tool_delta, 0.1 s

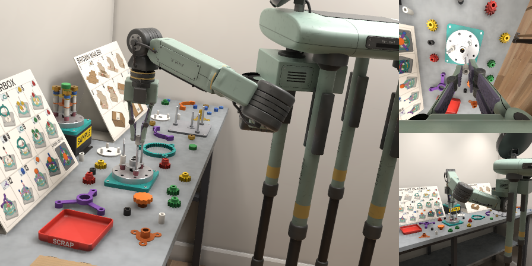R -115 453 1321, 0 100 0, 100 0 2, 13. Base. Camera 600, 3 31 95, 99 -10 0

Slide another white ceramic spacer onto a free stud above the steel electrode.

R500499516500500500496
